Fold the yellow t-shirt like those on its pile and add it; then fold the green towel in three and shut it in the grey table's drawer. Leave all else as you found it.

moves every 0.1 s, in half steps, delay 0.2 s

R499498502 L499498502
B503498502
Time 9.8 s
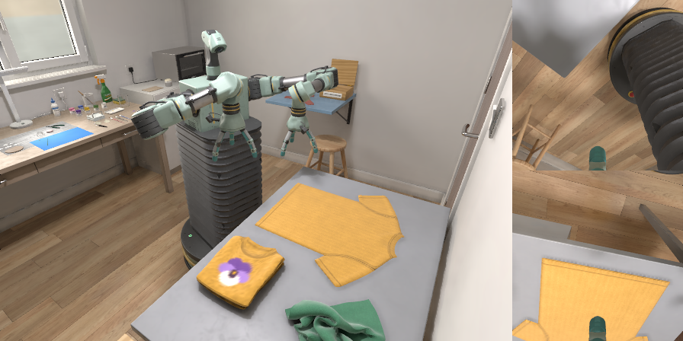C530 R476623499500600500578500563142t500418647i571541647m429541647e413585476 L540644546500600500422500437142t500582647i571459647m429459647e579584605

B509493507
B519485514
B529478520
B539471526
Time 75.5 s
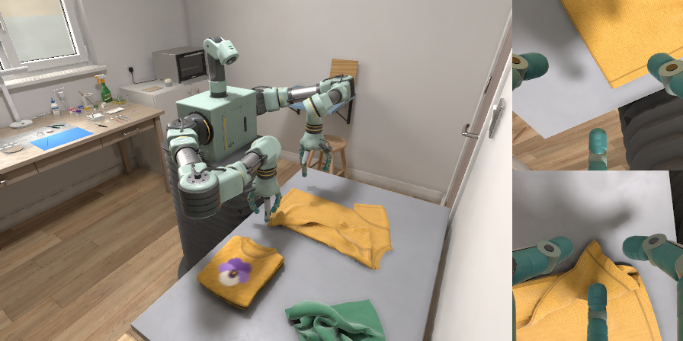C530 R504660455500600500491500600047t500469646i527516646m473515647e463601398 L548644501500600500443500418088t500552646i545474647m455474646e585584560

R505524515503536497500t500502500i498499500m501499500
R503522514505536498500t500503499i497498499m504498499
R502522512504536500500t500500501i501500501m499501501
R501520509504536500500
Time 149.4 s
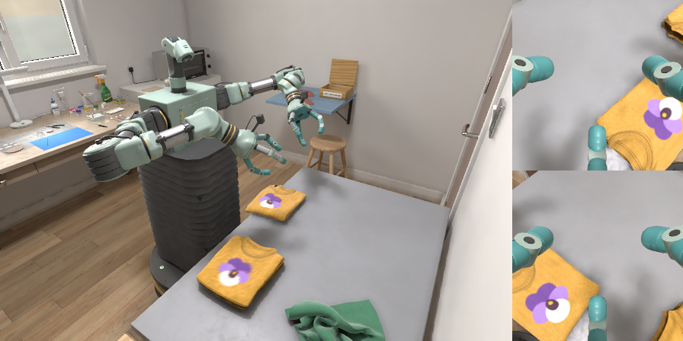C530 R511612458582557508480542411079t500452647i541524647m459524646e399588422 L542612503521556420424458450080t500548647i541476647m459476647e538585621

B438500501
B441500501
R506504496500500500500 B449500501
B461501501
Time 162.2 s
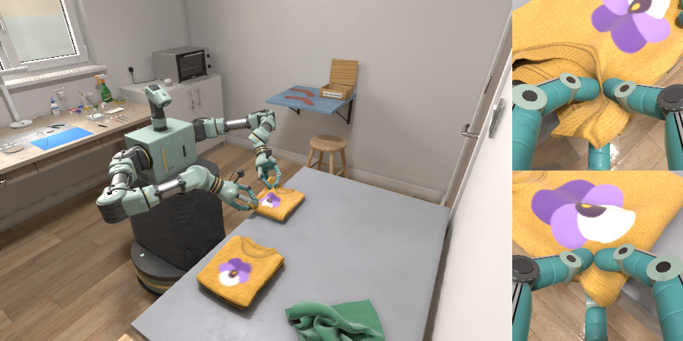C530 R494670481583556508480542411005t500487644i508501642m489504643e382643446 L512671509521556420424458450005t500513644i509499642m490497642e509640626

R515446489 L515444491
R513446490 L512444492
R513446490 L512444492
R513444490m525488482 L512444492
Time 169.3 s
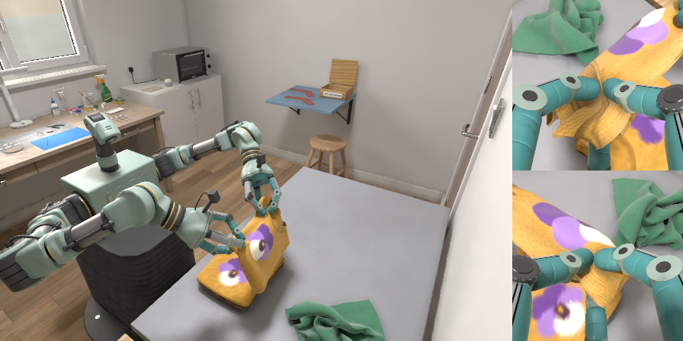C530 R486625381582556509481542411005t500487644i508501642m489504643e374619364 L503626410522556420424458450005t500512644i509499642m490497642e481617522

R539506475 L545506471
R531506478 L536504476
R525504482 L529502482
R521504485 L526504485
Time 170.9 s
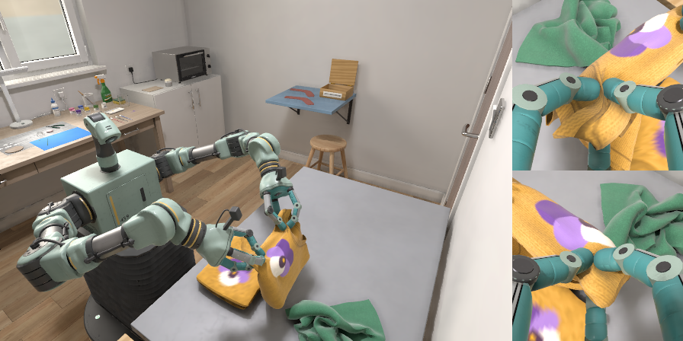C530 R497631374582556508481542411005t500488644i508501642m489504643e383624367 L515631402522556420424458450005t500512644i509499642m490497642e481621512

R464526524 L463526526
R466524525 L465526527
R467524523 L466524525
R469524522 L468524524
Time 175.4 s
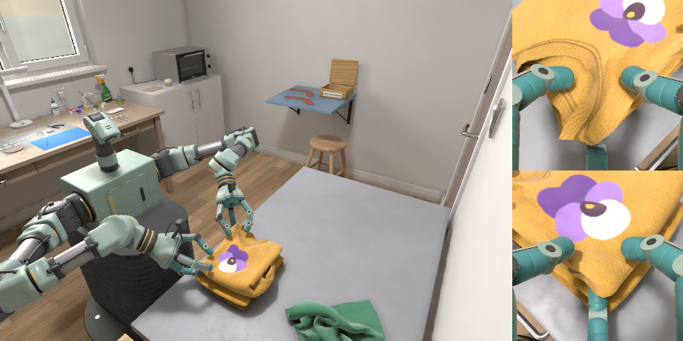C530 R460657397582556509481542411045t500470647i526515647m473516646e355635352 L481658429522556420424458450045t500530647i526485647m473484646e485631543

R449496509m498501500e460494496 L474498546m495498501
R449494509m504497500 L474494546m502502500
R450494510m506496500 L475492544m506504500
R456492507 L479492541m507504499
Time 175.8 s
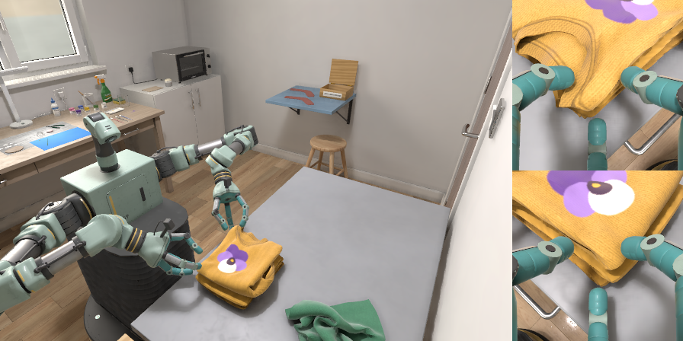C530 R452657398583556508481542411050t500469647i526515647m468519647e349635351 L477658436522556420424458450050t500530647i526485647m466480647e484631549

R460488507 L481488535
R465484505 L484484532
R468476504 L486476529
R470470505 L487470527
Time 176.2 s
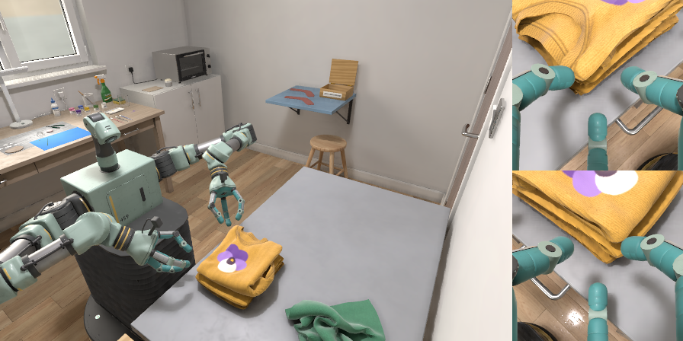C530 R445656399583556509481542411045t500469647i526515647m473516647e343635351 L473656443522556420424458450045t500530647i526485647m473484647e483631555

R471462503 L489462526
R472462504 L488460523
R482472501 L493470517
hold
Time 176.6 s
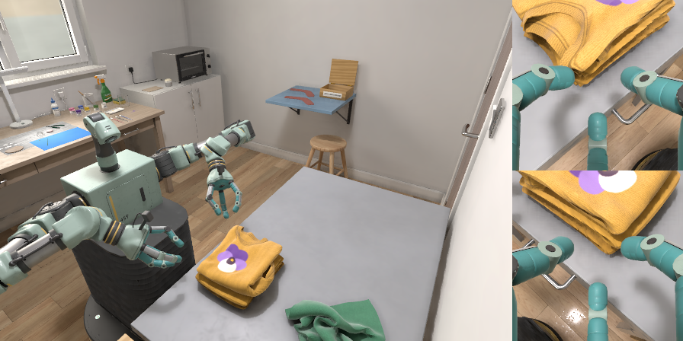C530 R440652400583556509481542411045t500469647i526515647m474516647e338633351 L472652447522556420424458450045t500530647i526485647m473484646e481630559

R497494501 L498494504
hold
hold
hold
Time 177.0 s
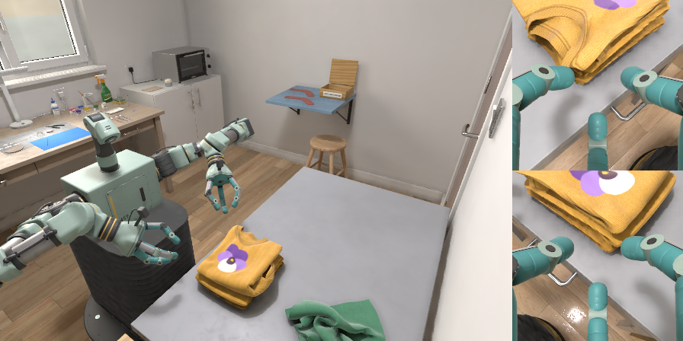C530 R438649400582556509481542411045t500469647i526515647m474516647e336631351 L471649449522556420424458450045t500530647i526485647m473485646e480628561

hold
R499496502 L499496502e498494499
R499488502e502490501 L500488500e498486499
R499476502e502478501 L499476502e500474500
R497462501e500464500 L497462501e501464498
R497450501e502452501 L497450501e501454498
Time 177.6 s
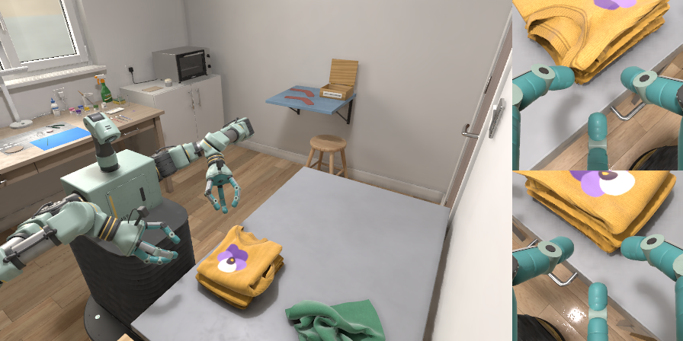C530 R438649400582556509481542411045t500469647i526515647m474516647e336631352 L471648449522556420424458450045t500530647i526485647m473485646e480627561

R497438501e502446501 L497438501e501448498
R500436500e504444502 L497436501e501446498
R500436500e504446500 L497436501e501444498
R499442502e503446499 L499442502e501446498
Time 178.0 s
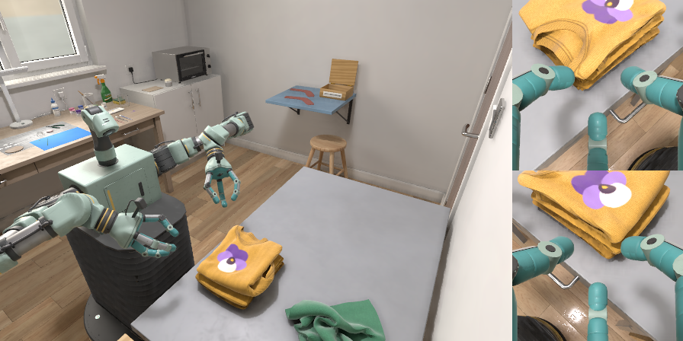C530 R438641400582556509481542411045t500469647i526515647m474516647e336623352 L471641449522556420424458450045t500530647i526485647m473485646e480620561

R497444501e503446499 L500444500e501446498
R497444501e502446501 L499444502e501446498
R497444501e502446501 L499444502e501446498
R499442502e503446499 L497442501e501446498
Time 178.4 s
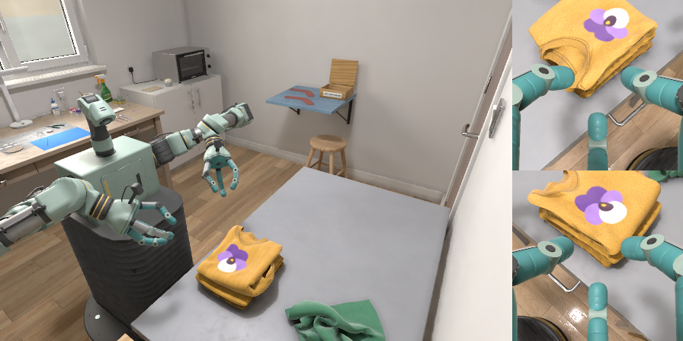C530 R438631400582556509481542411045t500469647i526515647m474516647e336614352 L471631449522556420424458450045t500530647i526485647m473485646e480610561

R499442502e503446499 L497442501e501446498
R499442502e503446499 L497442501e501448498
R497446501e503450499 L497446501e501450498
R497448501e503450499 L499448502e501452498
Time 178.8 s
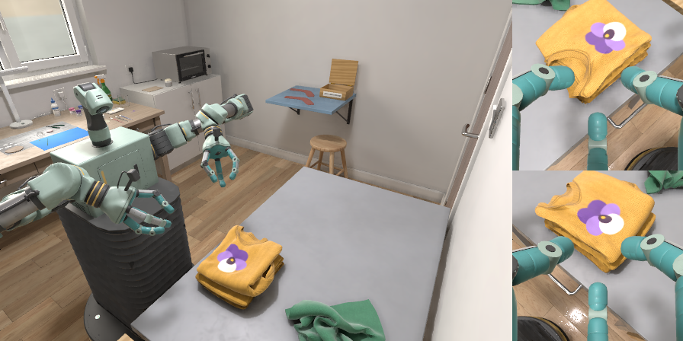C530 R438621400582556509481542411045t500469647i526515647m474516647e336604352 L471621449522556420424458450045t500530647i526485647m473485646e479600561

R497446501e503450499 L499446502e501450498
R499446502e503448499 L499444502e501448498
R499444502e503448499 L497444501e501448498
R499446502e503450499 L497446501e501450498
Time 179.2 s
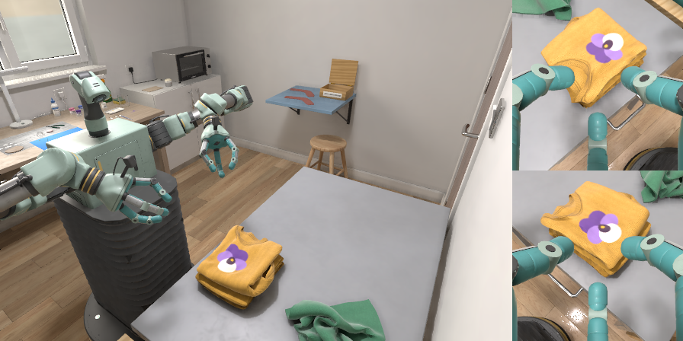C530 R438613400582556509481542411045t500469647i526515647m474516647e336595352 L471613449522556420424458450045t500530647i526485647m473485646e480591561

R497448501e503452499 L497450501e501452498
R497454501e501454498 L497454501e503454499
R497464501e501460498 L499464502e503460499
R497476501e501474498 L499476502
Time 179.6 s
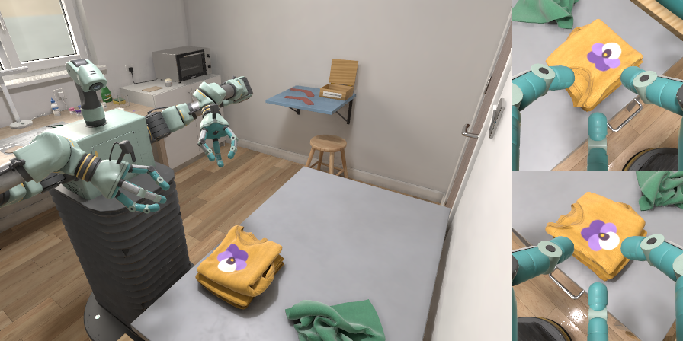C530 R438603400582556509481542411045t500469647i526515647m474516647e336586352 L471603449522556420424458450045t500530647i526485647m473485646e479582561

hold
hold
R499496502
hold
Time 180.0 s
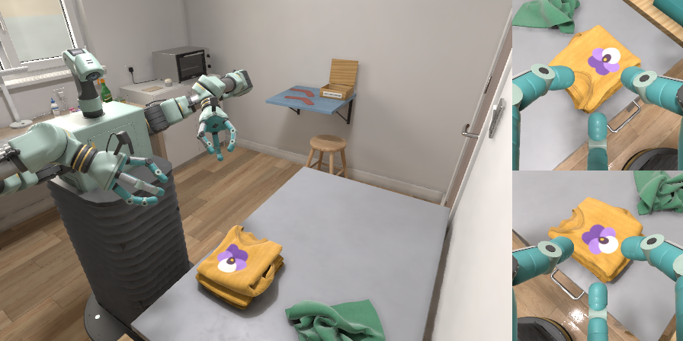C530 R438599400582556509481542411045t500469647i526515647m474516647e336581352 L471599449522556420424458450045t500530647i526485647m473485646e480577561

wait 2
L497496501 B502500498
B509501492
B520501484
B532502475
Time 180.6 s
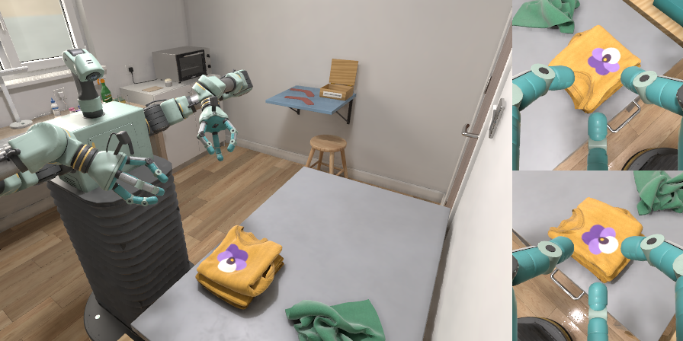C530 R438599400582556509481542411045t500469647i526515647m474516647e336581351 L471599448522556420424458450045t500530647i526485647m473485646e480577561

B542502467
B550503460
B555503456
B556503455
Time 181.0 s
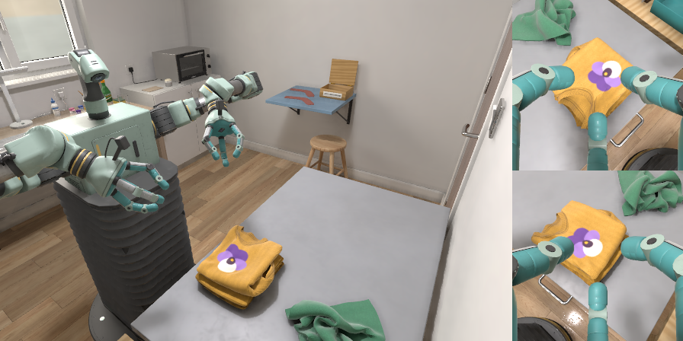C530 R442599389583556503475541412045t500469647i526515647m474516647e337581347 L477599436517556419421458455045t500530647i526485647m473485646e494577547

B555502455
B551502458
B545502463
B536502471
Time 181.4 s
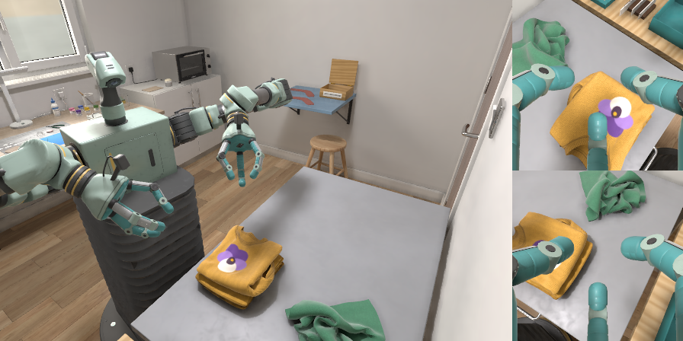C530 R448599370583556494466542416045t500469647i526515647m474516647e338581339 L488599413508556418417458463045t500530647i526485647m473485646e519577518

B526501479
B514501489
hold
hold
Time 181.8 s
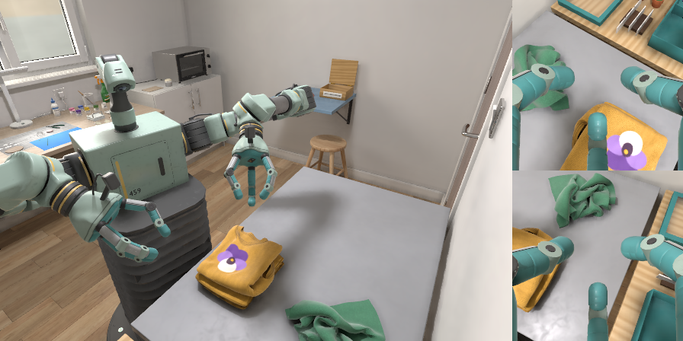C530 R450599352582556486457542420045t500469647i526515647m474516647e338581334 L495599390499556417413458472045t500530647i526485647m473485646e533577496

hold
hold
hold
hold
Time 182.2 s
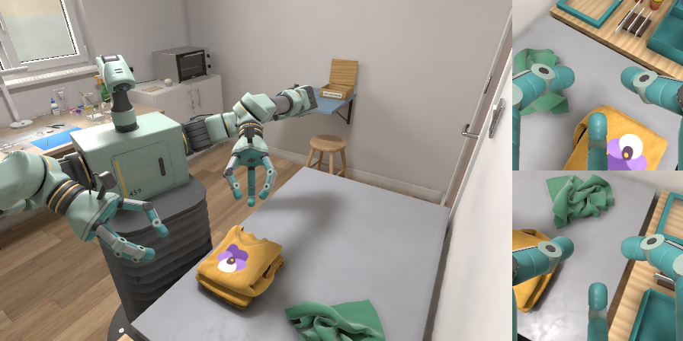C530 R449598352582556485457541420045t500469647i526515647m474516647e338581333 L494598390499556417413459473045t500530647i526485647m473485646e534577495

hold
hold
L502500501506486507500t500502500i502499500m499499500
R499498502 L506504496514474513500t500504500i504498500m497498500
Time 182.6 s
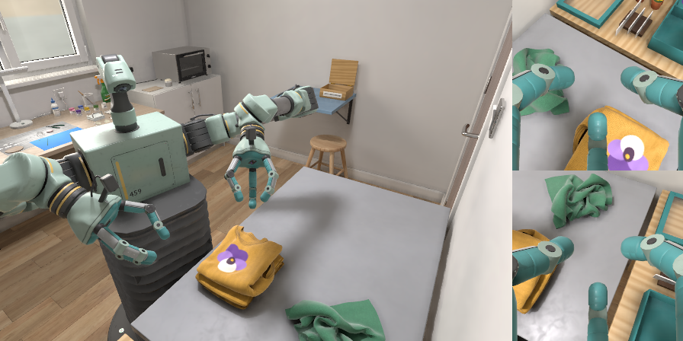C530 R450599351582556485457542420045t500469647i526515647m474516647e338581333 L495599389499556417413458473045t500530647i526485647m473485646e534577495

L509508493521464517500t500504500
L509510493523460518500t500504500i503498500m497498500
L506512496522460520500t500504500i503498500m497498500
L506512496522458520500t500504500i503498500m496498500
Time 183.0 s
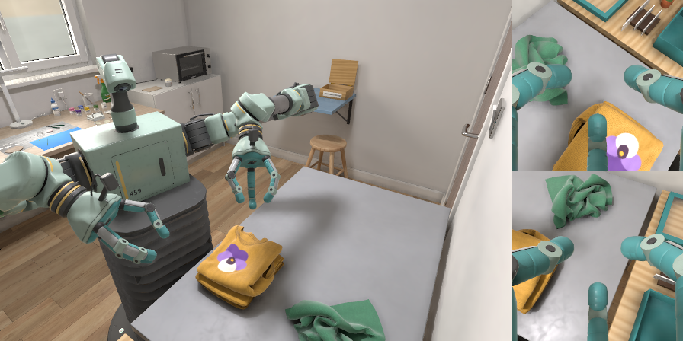C530 R450599351582556485457542420045t500469647i526515647m474516647e338581333 L496600388505561421420456460051t500533647i529484647m471483647e534574491

L505514498522460520500t500503500i503498500m496498500
L508516497523460518500t500503500i503498500
L506518496523460518500t500503500i504498500m497498500
L506518496523460518500t500504500m497498500
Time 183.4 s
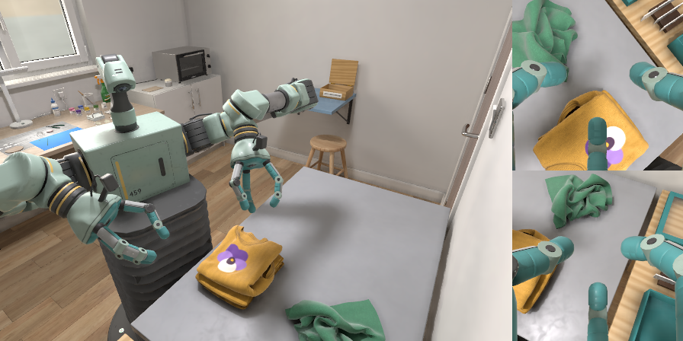C530 R450599351582556485457542420045t500469647i526515647m474516647e338581333 L497603388514572433438454437059t500538647i532481647m467481647e531568482

L505520498522460520500t500504500i504498500m496498500
L505520498522460520500t500504500i503498500
L505522498522460520500t500504500i504498500m496498500
L503524497522460520500t500503500i503498500
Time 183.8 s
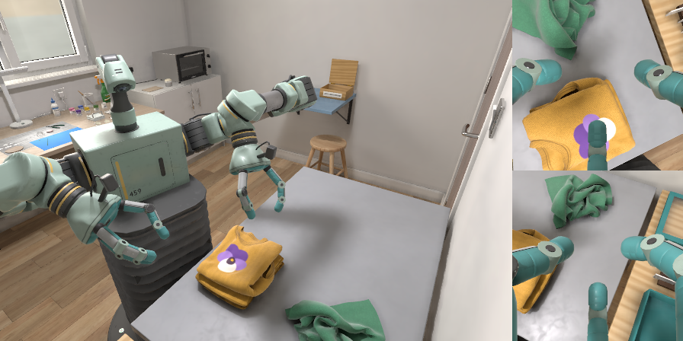C530 R450599351582556485457542420045t500469647i526515647m474516647e338581333 L499606387519581445457457421067t500542647i536480647m464479647e529564474

L505526498523460518500t500504500i504498500m496498500
L503526497523460518500i503498500
L503526497523460518500t500504500i504498500m496498500
L503528497522460520500t500504500i503498500
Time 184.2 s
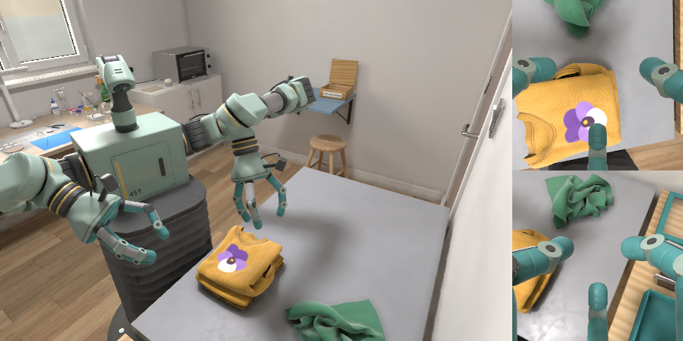C530 R450599351582556485457542420045t500469647i526515647m474516647e338581333 L500611387520591463486466407076t500547647i540477647m460477647e527563467

L504530500522460520500t500504500i504497500m496498500
L504532500522460520500t500503500m497498500
L504530500522460520500t500504500i504498500m496497500
L503530499522460520500t500504500i503498500m496498500
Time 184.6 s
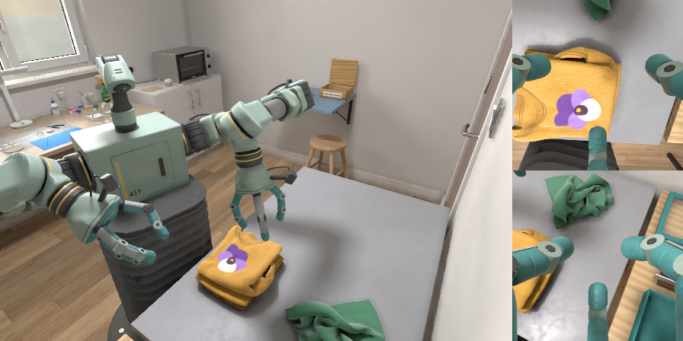C530 R449599351582556485457542420045t500469647i526515647m474516647e338581333 L500616386516596478509477403084t500551647i543475647m457475647e525564460

L503532499522460520500t500504500i504498500m496498500
L502532501523460518500t500504500m497498500
L502534501523460518500t500504500i504498500m496498500
L502534501521462517500
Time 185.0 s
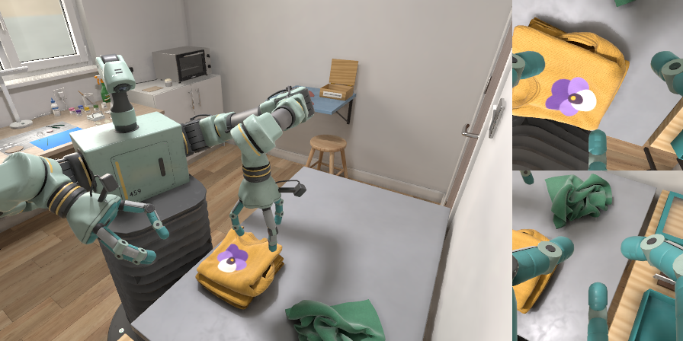C530 R449599351582556485457542420045t500469647i526515647m474516647e338581333 L501622386506600496537494407095t500556647i548472647m452472647e524567454

L502536501519466517500m498499500
L502538501515470515500
L499540502513474514500
L497542503512476512500
